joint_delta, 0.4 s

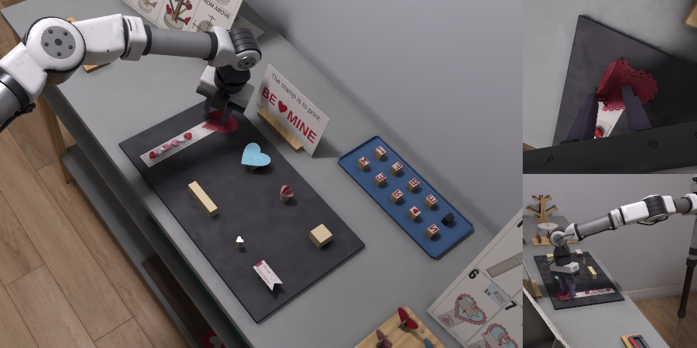R joints -24 98 124 52 68 79 -53, 884 70 30, -12 18 -98, 50 -84 -21, 32. Torso joints 629. Base. Camera 330 -573 1040, 43 37 -82, 74 -66 9

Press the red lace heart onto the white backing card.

R471504484538511464583499 B500500500
